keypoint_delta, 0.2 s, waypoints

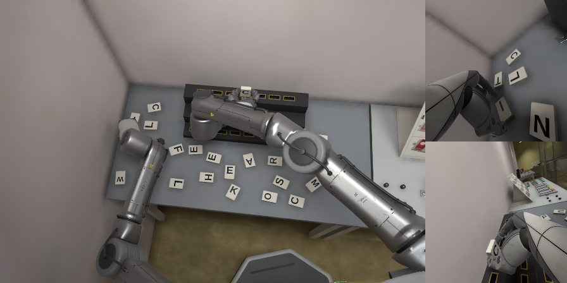R 49 1068 576, 11 55 83, 99 0 -13, 17, tips 15 28 133, 16 74 135, 7 49 68, -12 46 60. L -365 1206 467, -25 96 -8, 31 0 -95, 37, tips 13 -14 134, 17 -87 136, 7 -47 80, -11 -43 71. Base. Camera 2088, -5 94 35, 100 6 0

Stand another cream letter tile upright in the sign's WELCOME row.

R499504500515500498486500502t503509498i501491498m500500500r500500500 L501512500500500501500500501t500500500i500500500m500499499r500500499 B500500500
